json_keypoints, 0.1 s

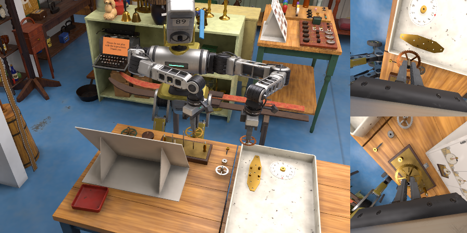R 429 140 162, 0 0 -100, 88 -48 0, 10. L 449 372 160, 0 0 -100, 100 -1 0, 11. Base. Camera 1556 278 1049, -79 -16 -59, -19 98 0
{"right": {"points": [428.5, 139.6, 281.7, 415.4, 147.1, 161.7, 441.9, 132.7, 161.7]}, "left": {"points": [448.9, 371.8, 280.0, 464.6, 371.6, 160.1, 434.0, 371.8, 160.0]}, "base": [0.0, 0.0, 0.000]}

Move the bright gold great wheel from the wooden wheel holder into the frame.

{"right": {"points": [428.8, 139.1, 256.6, 419.8, 144.1, 136.6, 437.5, 134.5, 136.6]}, "left": {"points": [448.9, 371.9, 280.2, 459.5, 371.7, 160.3, 439.0, 371.8, 160.2]}}
